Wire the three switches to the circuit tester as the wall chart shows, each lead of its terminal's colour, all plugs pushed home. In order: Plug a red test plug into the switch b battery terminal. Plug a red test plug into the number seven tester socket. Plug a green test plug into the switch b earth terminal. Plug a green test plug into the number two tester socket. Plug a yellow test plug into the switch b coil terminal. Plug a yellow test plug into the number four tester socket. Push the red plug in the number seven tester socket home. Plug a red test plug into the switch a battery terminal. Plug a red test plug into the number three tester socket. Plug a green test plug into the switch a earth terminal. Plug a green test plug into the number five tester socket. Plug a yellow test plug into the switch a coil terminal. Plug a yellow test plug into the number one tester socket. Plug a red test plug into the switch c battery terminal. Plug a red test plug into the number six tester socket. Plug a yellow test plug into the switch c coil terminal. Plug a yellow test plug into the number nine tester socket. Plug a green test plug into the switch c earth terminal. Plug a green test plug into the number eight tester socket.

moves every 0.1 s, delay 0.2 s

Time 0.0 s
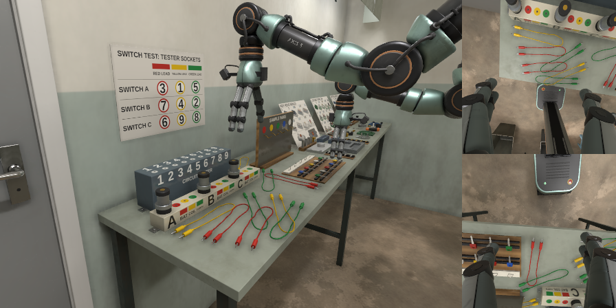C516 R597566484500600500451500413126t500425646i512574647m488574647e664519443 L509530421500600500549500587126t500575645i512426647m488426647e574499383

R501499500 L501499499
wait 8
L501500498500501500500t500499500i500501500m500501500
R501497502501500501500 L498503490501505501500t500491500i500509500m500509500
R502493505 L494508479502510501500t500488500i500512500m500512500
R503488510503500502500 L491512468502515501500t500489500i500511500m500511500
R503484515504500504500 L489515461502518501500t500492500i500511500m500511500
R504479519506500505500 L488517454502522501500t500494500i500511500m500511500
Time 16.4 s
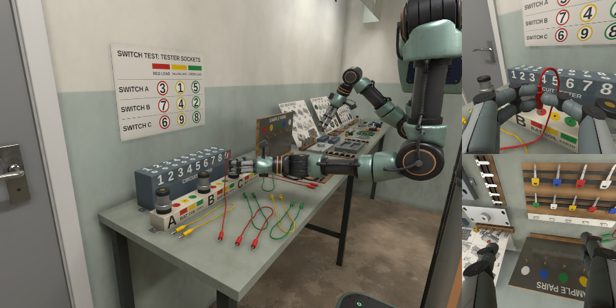C516 R615553571475589537445519418126t500425646i512574647m488574647e684550520 L493576469402503518518505598004t500511629i512490631m488490630e608551413

L483514500500500499500
L488508501t500485490i500514492m500513493
hold
L499501500
hold
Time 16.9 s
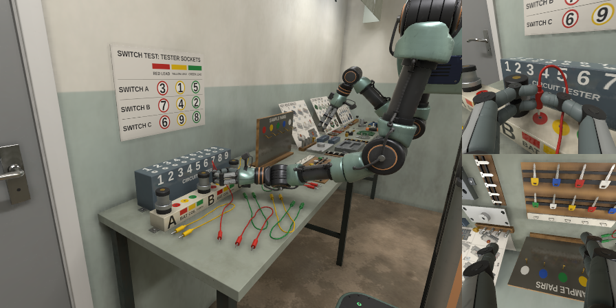C516 R615553571475589537445519418126t500425646i512574647m488574647e685550520 L481585471402503517517503598004t500511629i512490631m488490630e597550417

hold
hold
hold
hold
hold
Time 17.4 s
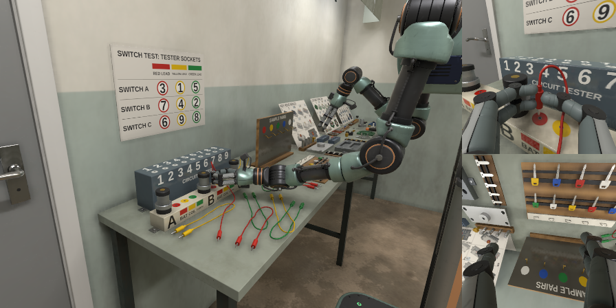C516 R615553571476589537445519418126t500425646i512574647m488574647e685550520 L481586470402503517517503598004t500511629i512490631m488490630e597550417

L500499499
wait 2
L500502500500500502500
L500505501500500503500
L500506501
L501504500
L501502499
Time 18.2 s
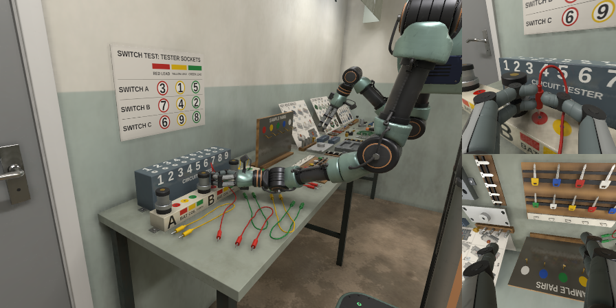C516 R615553571476589537445519418126t500425646i512574647m488574647e685550520 L481588471401501517517504598004t500511629i512490631m488490630e595550419

L501502499
L500501500
L499501500
L498500500
L498500500
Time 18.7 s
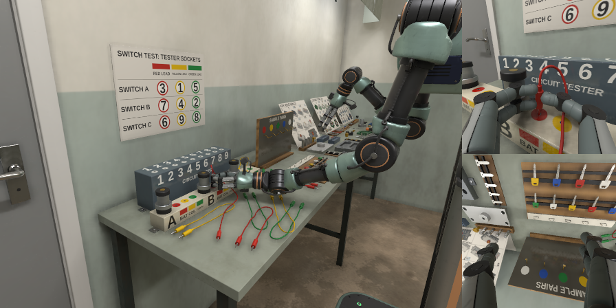C516 R615553571475589537445519418126t500425646i512574647m488574647e685550520 L481589471401501517517504598004t500511630i512490631m488490630e594550419

L498501499
L499501499
L500502499
L500502499
L500502499
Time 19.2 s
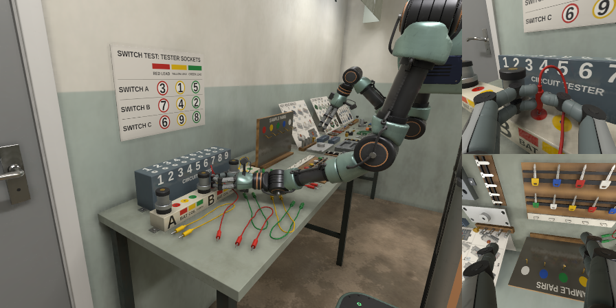C516 R615553571475589537445519418126t500425646i512574647m488574647e684550520 L481589471401501517517504599004t500511630i512490631m488490630e594549420

hold
hold
L500505499
L500508499
L500511499
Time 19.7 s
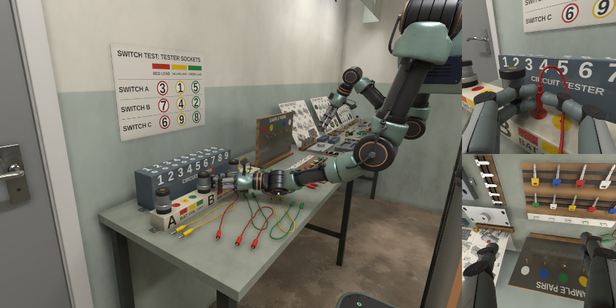C516 R615553571475589537445519418126t500425646i512574647m488574647e684550520 L481590471401500517517504599004t500511630i512490631m488490630e593549420

L499511499
L499513498
L499514498
L500513499
L502512499
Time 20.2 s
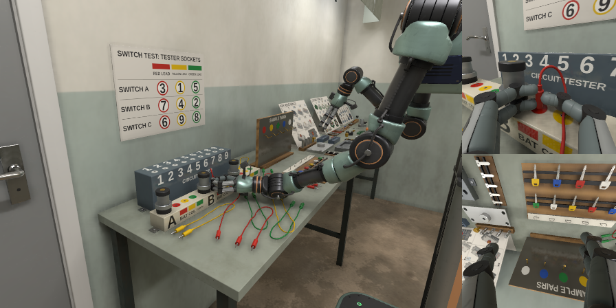C516 R616553571475589537445519418126t500425646i512574647m488574647e684550520 L481593471401499517517504599004t500511629i512490631m488490630e591549422

L501513499
L500512499
L500508499
L500504499
L500502499
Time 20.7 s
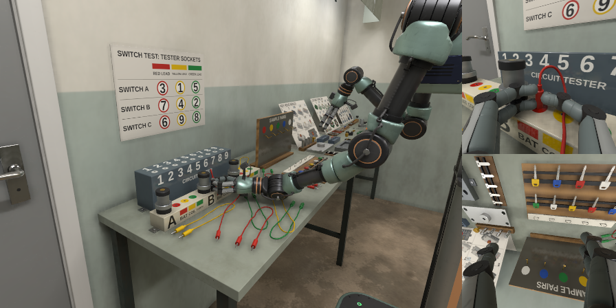C516 R616553571475589537445519418126t500425646i512574647m488574647e684550520 L481593471401500517517504599004t500511630i512490631m488490630e591549422

L500500499
L501499499
hold
hold
hold
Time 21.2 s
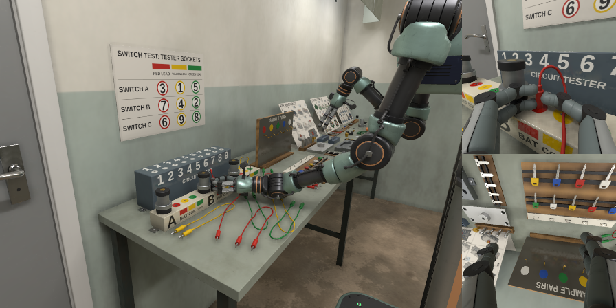C516 R615553571476589537445519418126t500425646i512574647m488574647e684550520 L481592471401501517517504598004t500511630i512490631m488490630e592549421

hold
Lt500489492i500509494m500509495
Lt500498497i500501497m500501498
Lt500504500i500495499m500495500
Lt500505500i500495499m500495500
Lt500505501i500495501m500495501
Lm500496501
Lt500501500i500499500
L501499499t500499500
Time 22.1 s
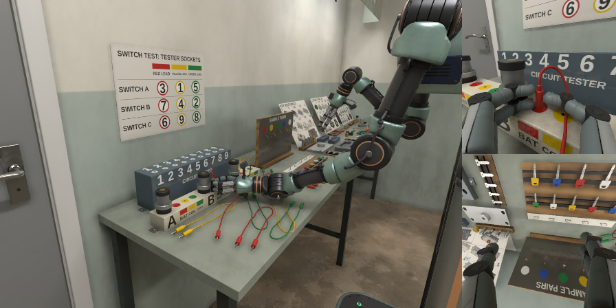C516 R615553571476589537445519418126t500425646i512574647m488574647e685550520 L481593471401501517517504598015t500517630i512485631m488485631e592549421

L506499498
L513499497
L522497496m500501500
L530495495
L538489494
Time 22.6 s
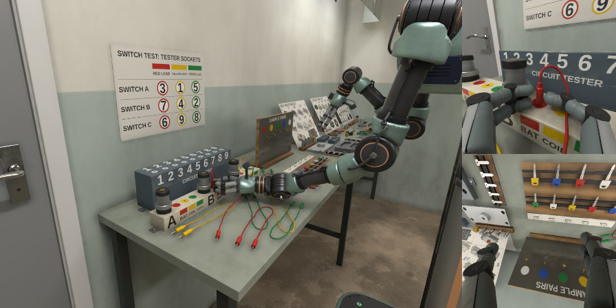C516 R615553571476589537445519418126t500425646i512574647m488574647e685550520 L486592470401501517517504598015t500516630i512485630m488483631e598550419

L542484492500501500500
L540482482497507499500m500501500
L532482472492515498500
L516490467488522496500
L499499468486526494500
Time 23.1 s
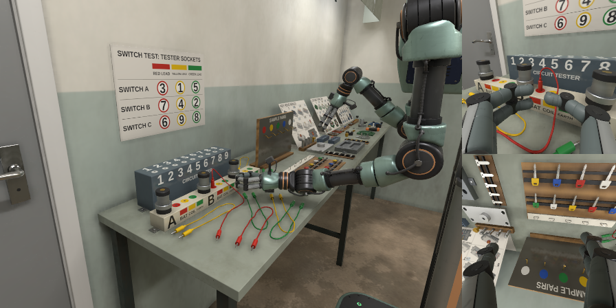C516 R615553571475590537445519418126t500425646i512574647m488574647e684550520 L505585463404505527527509596014t500516630i512485630m488485631e619550403

L489504473486524493500
L488504480487521493500
L488504483485520492500
L488504482482519489500
L488502479479519487500
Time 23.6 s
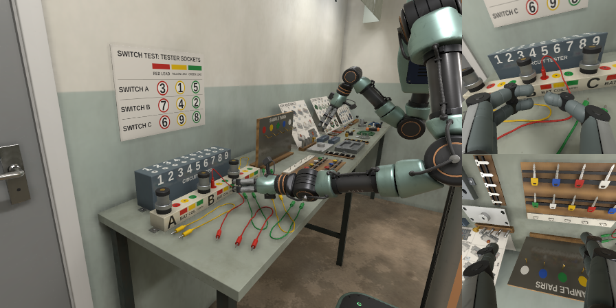C516 R615553571476589537446519418126t500425646i512574647m488574647e684550520 L502587450425528560566525571014t500516630i512485630m488485631e604540371

L487501476477517486500
L487500475476515486500
L487499474474513486500
L488497473473512486500
L490496471473512486500
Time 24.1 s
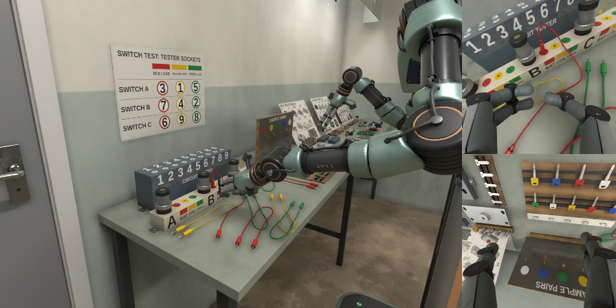C516 R615553570476589538445519418126t500425646i512574647m488574647e684550520 L494589437458572555590528532014t500516630i512485630m488485631e581525357

L491496470473512486500
L492497469473512486500
L493499470475511486500
L494502473478510487500
L495506477481509489500
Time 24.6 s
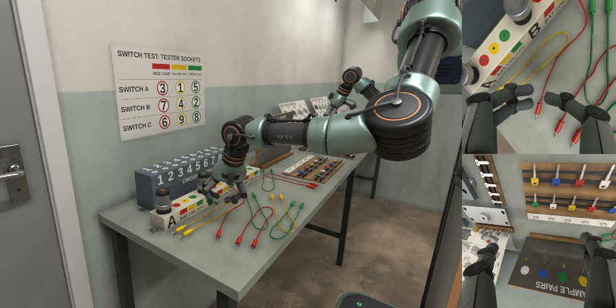C516 R615553570476589537445519418126t500425646i512574647m488574647e684550520 L490589421485596523599515504014t500516630i512485630m488485631e566524366

L497513482484507491500
L500518488489505493500
L502518496495502497500
L502513500
hold
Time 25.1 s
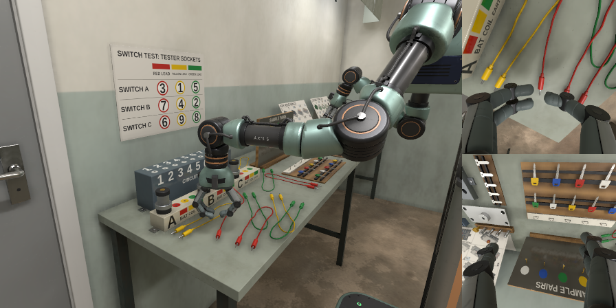C516 R615553571476589537445519418126t500425646i512574647m488574647e685550520 L488596412501600500600499491014t500516630i512485630m488485631e561529380

L501501500
hold
hold
hold
L503507502500503500500
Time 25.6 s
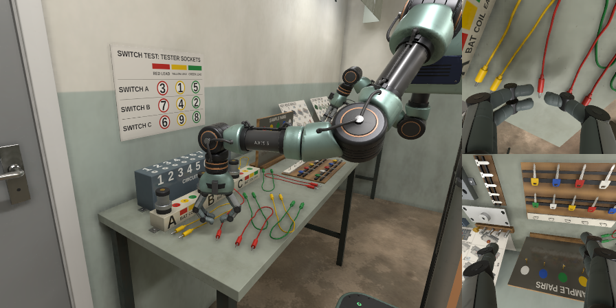C516 R615553571476589537445519418126t500425646i512574647m488574647e685550520 L488598412500600500600500491014t500516630i512485630m488485631e561530381

L505515503500505500500
L504519502500504500500
L502517500
L501513500
L501508500
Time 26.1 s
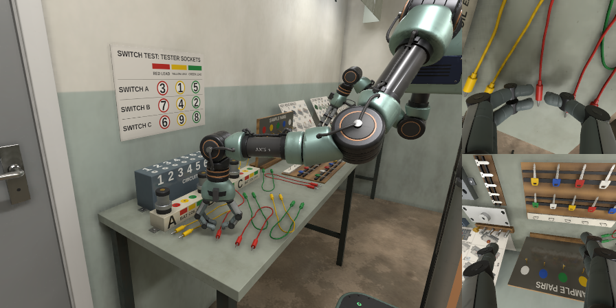C516 R615553571476589537445519418126t500425646i512574647m488574647e685550520 L489606413500600500599500486014t500516630i512485630m488485631e562532385

L501504500
L501501500
L501500500
hold
hold
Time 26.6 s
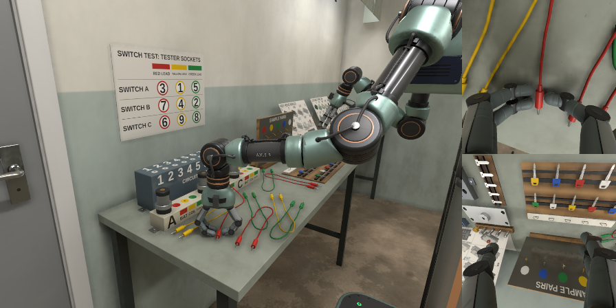C516 R615553571476589537445519418126t500425646i512574647m488574647e685550520 L489608413500600500599500486014t500516630i512485630m488485631e562533386

hold
Lt500495500i500505500m500505500
hold
Lm500505500
Lt500501499i500500501m500501499
Lt500499498i500501499m500502498
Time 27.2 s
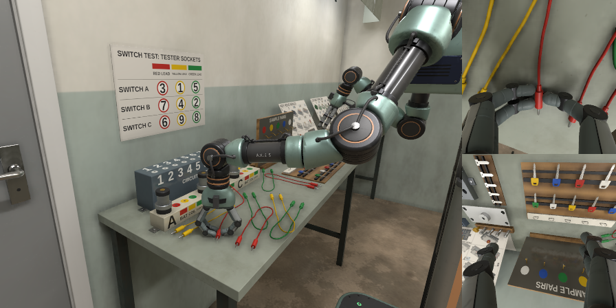C516 R615553571476589537445519418126t500425646i512574647m488574647e685550520 L489608413500600500599500486007t500513630i512488631m488488631e562533386

Lt500497497i500503498m500503497
Lt500495497i500504498m500504498
hold
hold
hold
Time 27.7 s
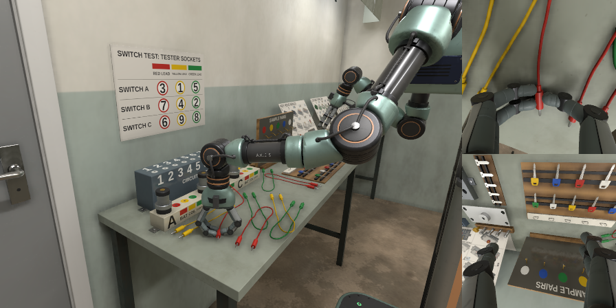C516 R615553571476589537445519418126t500425646i512574647m488574647e685550520 L489608413500600500599500486006t500513629i512489630m488489630e562533386

L501497500
L501496500
L501493500
L501490500
L501487500
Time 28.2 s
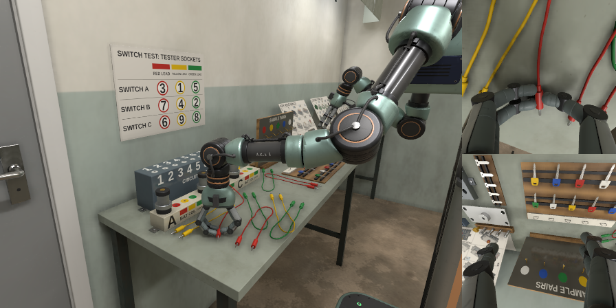C516 R615553571476589537445519418126t500425646i512574647m488574647e685550520 L489607413500600500599500486006t500512628i512489630m488489630e562533385

L502485500
L502487500
L501493499
L501497500
hold
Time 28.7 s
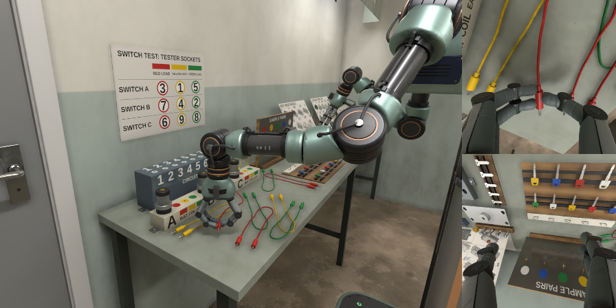C516 R615553571476589537445519418126t500425646i512574647m488574647e685550520 L489601413500600500599500486006t500512628i512489630m488489630e562531383

Lt500496499i500504498
hold
L501497500t500495498i500505497m500504498
L500487502501499502500t500493496i500506496m500506497
L499476506502497504500i500507496
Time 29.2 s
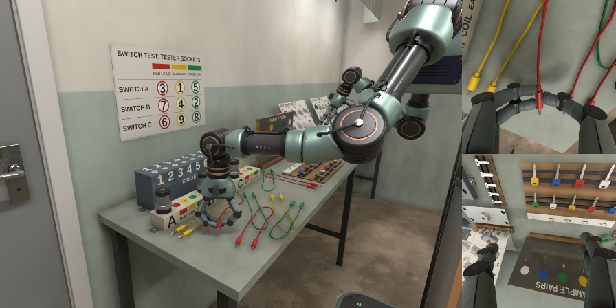C516 R615553571476589537445519418126t500425646i512574647m488574647e685550520 L489601413500600500599500486006t500512629i512489630m488489630e562531383

L496467513504494509500t500493496
L493463520506492514500
L491459527509489518500
L490455533512487521500
L490457535515487522500
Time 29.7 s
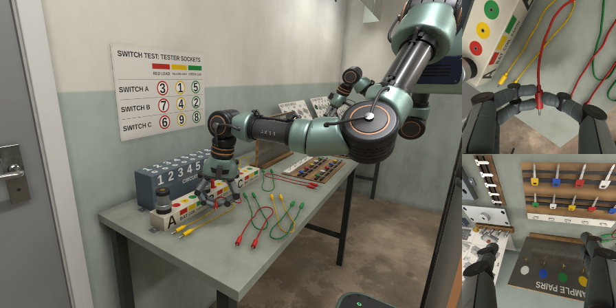C516 R615553570476589537445519418126t500425646i512574647m488574647e685550520 L485582423476597510597524502005t500512629i512489630m488490630e564527373

L490457537517487523500
L491461535517487522500
L492464535519488522500
L493470535520489521500
L495474536520489520500
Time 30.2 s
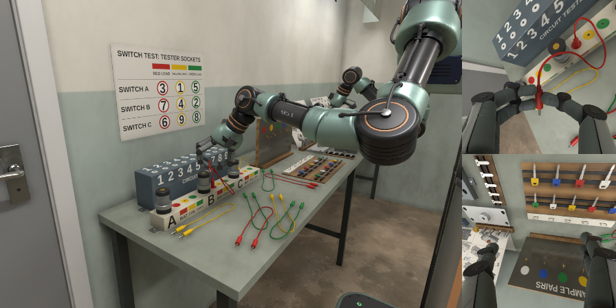C516 R615553571476589537445519418126t500425646i512574647m488574647e684550520 L479561443437573527577553536005t500512629i512489630m488490630e569528369

L497480539522489520500
L498487540522490520500
L499493543523491519500
L499496544523493517500
L500499544523496514500
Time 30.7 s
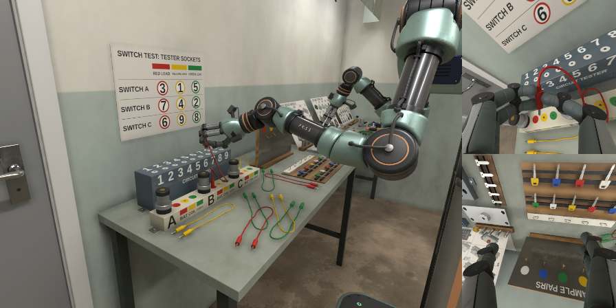C516 R615553571476589537445519418126t500425646i512574647m488574647e684550520 L476553462414537535551553568005t500512629i512489630m488490630e585545390

L500500542521499512500i500508495m500506498
L499501542521504509500
L499503542520511504500
L497505540520516502500
L496507534518518500500
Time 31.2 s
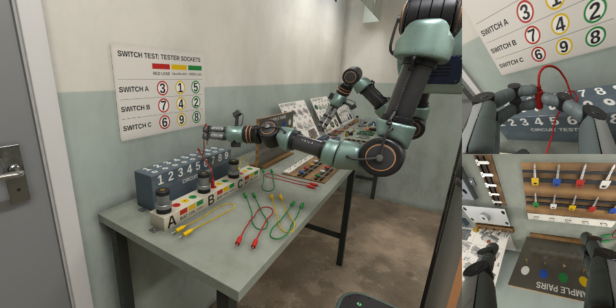C516 R615553571476589537445519418126t500425646i512574647m488574647e684550520 L476553486411506546546530584005t500512629i512489630m488490631e592550412

L496510529514519498500
L496512525511517496500
L496517523506514494500
L497518519502510493500
L498516513499506493500
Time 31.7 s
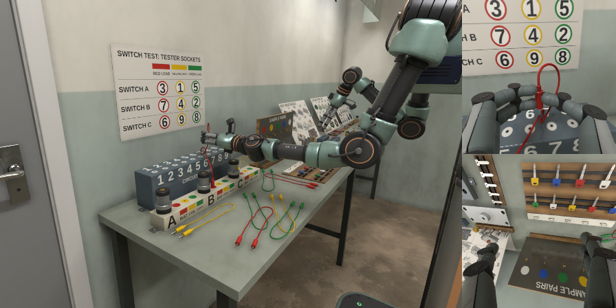C516 R615553571476589537445519418126t500425646i512574647m488574647e685550520 L474559504429497571570507571005t500512629i512489630m488490631e581546418

L499513508498504495500
L500510503
L500507500
L500502499499500500500
hold
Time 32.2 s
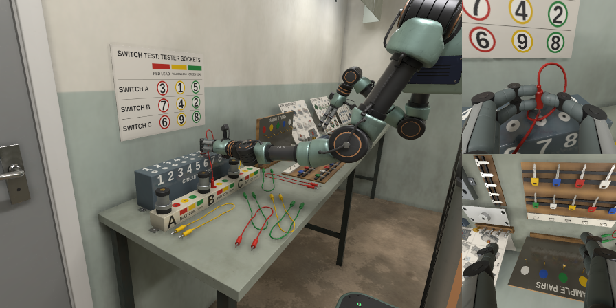C516 R615553571476589537445519418126t500425646i512574647m488574647e685550520 L474566508434503575575503566005t500512629i512489630m488490631e577545422

hold
hold
hold
L499502500501500500500
L498504500502500501500
L498504500502500501500
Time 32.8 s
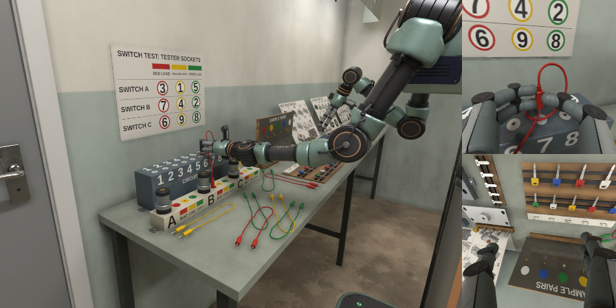C516 R615553571476589537445519418126t500425646i512574647m488574647e685550520 L473567508434502575575503566005t500512629i512489630m488490631e576544422

L499504499
L499502497
L498501494
L496500493
L496499494
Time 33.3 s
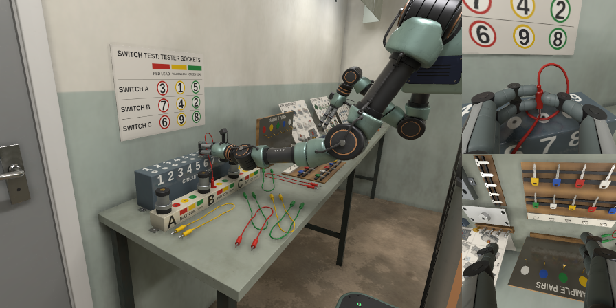C516 R615553571475589537445519418126t500425646i512574647m488574647e685550520 L472568507434501575575503566005t500512629i512489630m488490631e575543422

L496498494
L497498494
L498497496
L500496499t500492496i500507497m500507496
L504494503
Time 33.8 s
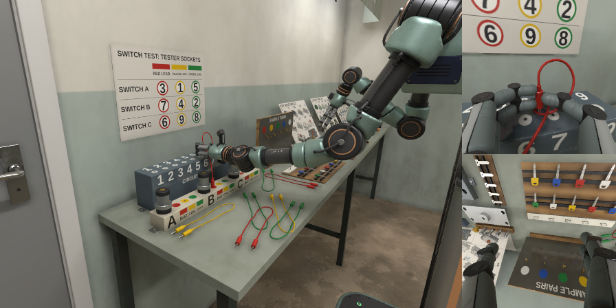C516 R615553571476589537445519418126t500425646i512574647m488574647e685550520 L470568505434501575575503566005t500512629i512489630m488490631e573543421

L508494507
L510496509
L510497508
L507498505
hold
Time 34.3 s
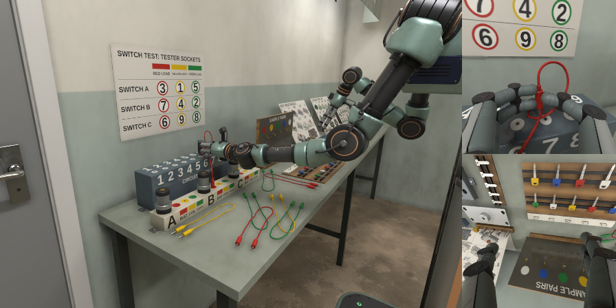C516 R615553571476589537445519418126t500425646i512574647m488574647e685550520 L473566508434501575575503566005t500512629i512489631m488490631e576544422

hold
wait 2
L501501499
L502504499500500501500
L502504499
L501503499
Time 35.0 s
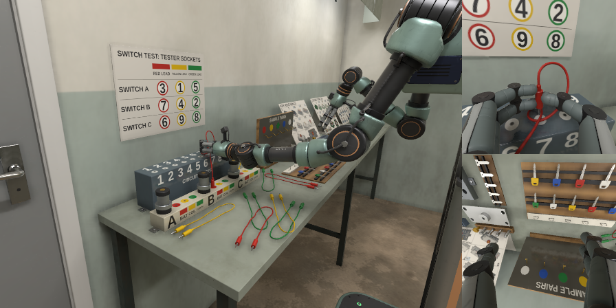C516 R615553571476589537445519418126t500425646i512574647m488574647e685550520 L474567508434501575575503566005t500512629i512489631m488490631e576544423

L501503499
L501502500
hold
L500500501
L499500501
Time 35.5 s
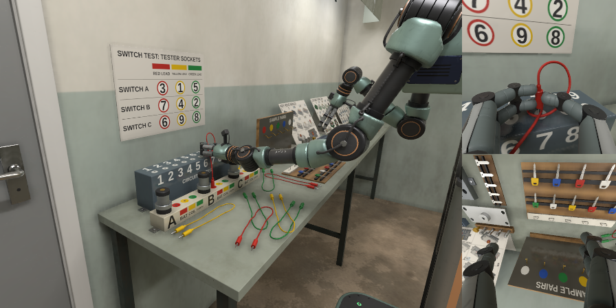C516 R615553571476589537445519418126t500425646i512574647m488574647e685550520 L474569509434500575575504566005t500512629i512489631m488490631e576544423

L499500501
L500500500
L501501499
L502502499
hold
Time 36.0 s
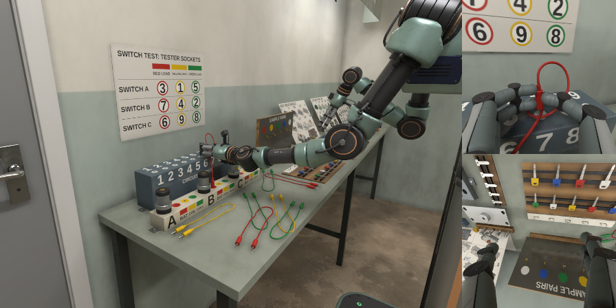C516 R615553571475589537445519418126t500425646i512574647m488574647e685550520 L473569509434500575575504566005t500512629i512489631m488490630e575543424

L501502499
L501502499
hold
hold
L501507500t500488492i500511493m500511494
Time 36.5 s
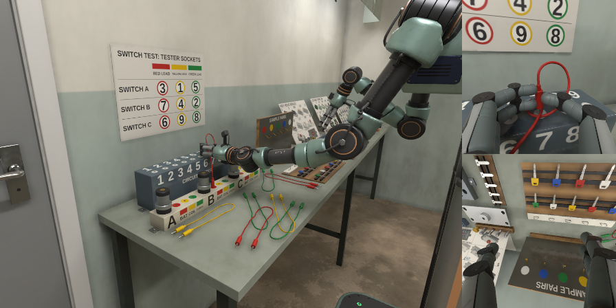C516 R615553571475589537445519418126t500425646i512574647m488574647e685550520 L474570509434500575575504566005t500512629i512489631m488490630e575543424

L502511500t500485490i500513492m500513493
L502514499
L501514499
L500517499
L500519500
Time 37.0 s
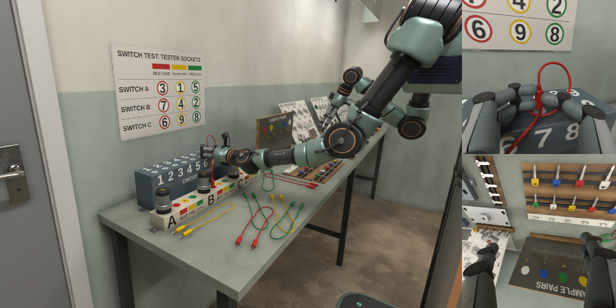C516 R616553570475589537445519418126t500425646i512574647m488574647e684550520 L474571509434499575575504566004t500511629i512489631m488490630e574542425

L501520499
L502521498
L501521499
L500518499
L500513499
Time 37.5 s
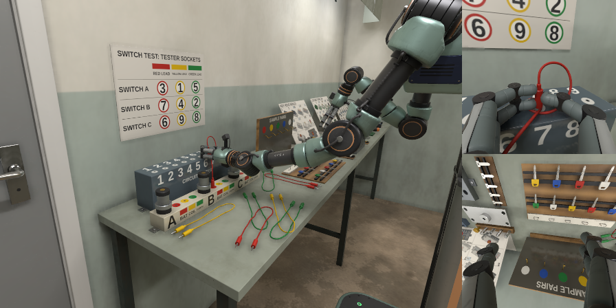C516 R616552570475589538445519418126t500425646i512574647m488574647e684550520 L474572509434498576575504566004t500511629i512489631m488490631e573542426

L500508499
L500505499
L500503499
L500502500500500499500
hold
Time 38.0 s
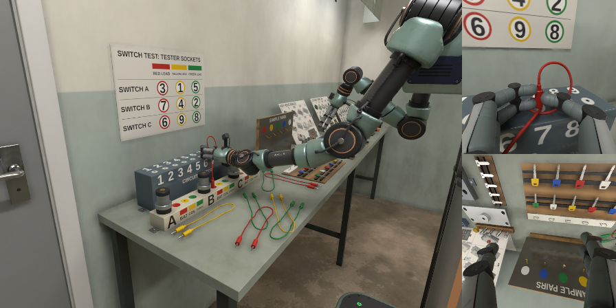C516 R615553571475589537445519418126t500425646i512574647m488574647e684550520 L474572509434500575575504566004t500511629i512489631m488490631e575543425

hold
L500505500
L500508500
L500512500
L500516500
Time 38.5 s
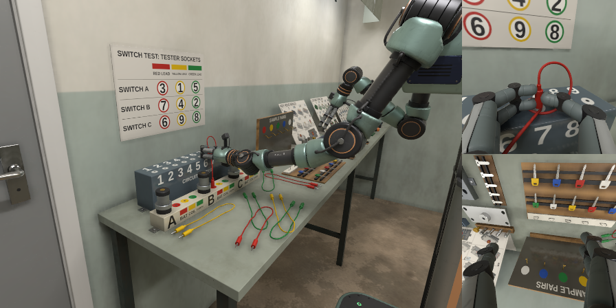C516 R615552571475589538445519418126t500425646i512574647m488574647e684550520 L474572509435499576576504565004t500511629i512489631m488490631e574543425

L499519500
L499521500
L500523499
L501524498
L501525499
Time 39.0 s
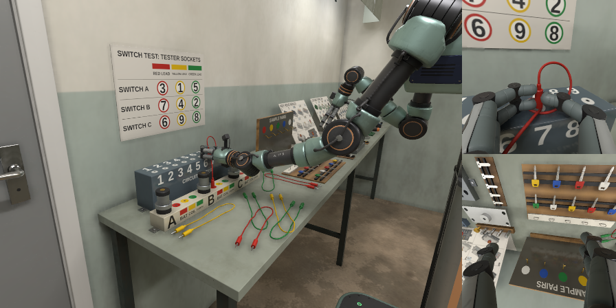C516 R616552570475589538445519418126t500425646i512574647m488574647e684550520 L474572509435497576576504565004t500511629i512489631m488490630e572541427

L500523500
L500516499
L500508499
L500504499
L500502499
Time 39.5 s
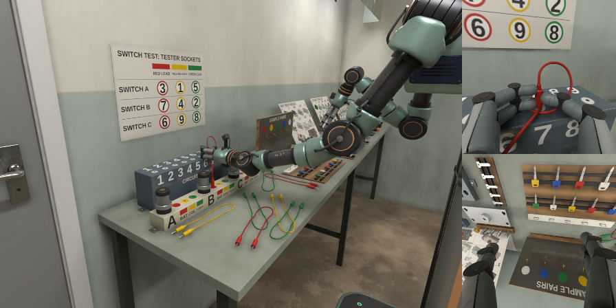C516 R616553570475589537445519418126t500425646i512574647m488574647e684550520 L474572509435499576576504565004t500511629i512489631m488490631e574542426

hold
hold
L500501500
L500500500t500490493i500509494m500509495
L500499500t500498498i500502498m500502498
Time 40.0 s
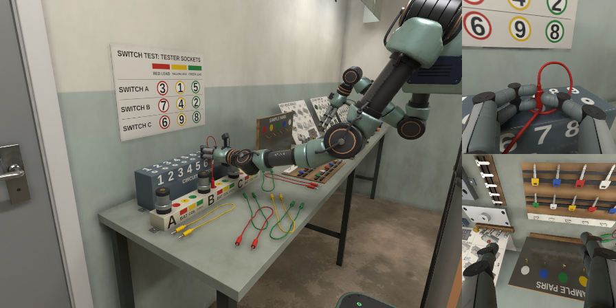C516 R615553571475589537445519418126t500425646i512574647m488574647e684550520 L474572509434500576575504565004t500511629i512489631m488490631e575543425

Lt500504500i500496499m500496500
L501497500503500498500t500505501i500495500m500495500
L501495499505500496500t500505501m500495500
Lt500503501m500495501
Lt500501500m500498500
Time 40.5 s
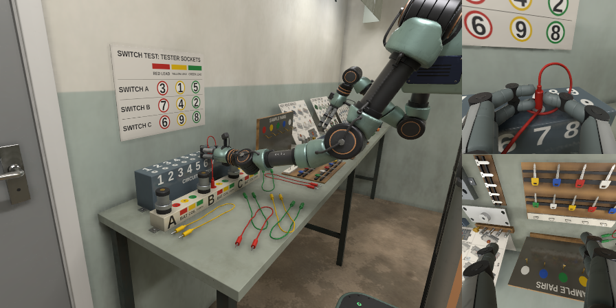C516 R615553571476589537445519418126t500425646i512574647m488574647e684550520 L474571509434500575575499566013t500516629i512485630m488486630e575543424

Lt500499500
Lt500499500m500501500
Lt500495500i500504500m500504500
Lt500495500i500505500m500505500
Li500505500m500505500
Lt500502500i500505500m500505500
